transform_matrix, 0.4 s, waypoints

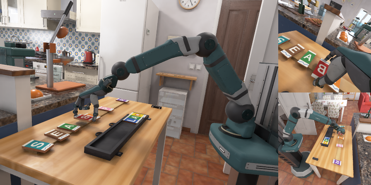R 730 97 39, 7 27 -96, 97 -25 0, 48, tips 15 2 125, 15 87 125, 6 44 69. Camera 512 761 308, 1 -98 -22, -99 -3 10
matrix: 0.242 0.967 0.075 0.730 0.928 -0.253 0.273 0.097 0.283 0.003 -0.959 0.039; gripper: 0.048; thumb: 0.015 0.002 0.125; index: 0.015 0.087 0.125; middle: 0.006 0.044 0.069

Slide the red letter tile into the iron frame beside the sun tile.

matrix: -0.027 0.994 -0.107 0.705 0.999 0.031 0.036 0.079 0.039 -0.106 -0.994 0.086; gripper: 0.033; thumb: 0.015 0.013 0.125; index: 0.016 0.077 0.125; middle: 0.006 0.044 0.065
